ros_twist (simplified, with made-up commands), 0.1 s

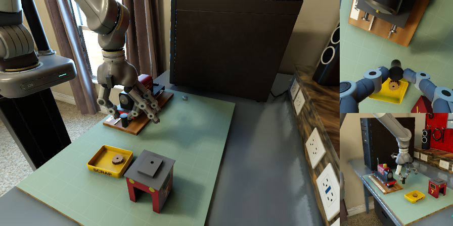R 553 58 130, 1 0 -100, 88 48 1, 22, tips 0 -24 175, 30 110 168, 0 21 178, -30 111 168. Base. Camera 938 -273 456, -44 71 -55, 84 54 2

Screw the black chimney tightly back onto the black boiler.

twist: {linear: {x: -0.072, y: 0.092, z: 0.184}, angular: {x: -0.01, y: 0.00, z: 2.03}}
gripper: {position: 0.007}
thumb: {thumb_x: 0.000, thumb_y: -0.011, thumb_z: 0.000}
index: {index_x: 0.000, index_y: -0.026, index_z: 0.016}
middle: {middle_x: 0.000, middle_y: 0.016, middle_z: 0.005}
ring: {ring_x: 0.000, ring_y: -0.017, ring_z: 0.012}
cmd_vel: {linear: {x: 0.000, y: 0.000}, angular: {z: 0.00}}
